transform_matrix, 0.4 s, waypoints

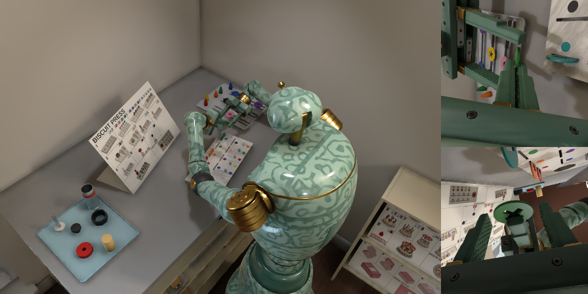R 515 -213 116, 9 90 -42, -100 10 1, 60. L 518 -193 119, -7 -81 -58, 5 57 -82, 2. Base. Camera -213 740 1215, 42 -54 -73, -77 -64 2
right matrix: -0.046 -0.995 0.086 0.515 -0.416 0.098 0.904 -0.213 -0.908 0.006 -0.419 0.116; gripper: 0.060
left matrix: -0.996 0.055 -0.072 0.518 0.091 0.573 -0.815 -0.193 -0.003 -0.818 -0.575 0.119; gripper: 0.002
base: 0.000 0.000 0.000

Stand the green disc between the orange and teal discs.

right matrix: -0.042 -0.996 0.079 0.514 -0.427 0.089 0.900 -0.230 -0.903 0.004 -0.429 0.124
left matrix: -0.992 0.093 -0.087 0.519 0.125 0.582 -0.804 -0.176 -0.024 -0.808 -0.589 0.131; gripper: 0.000
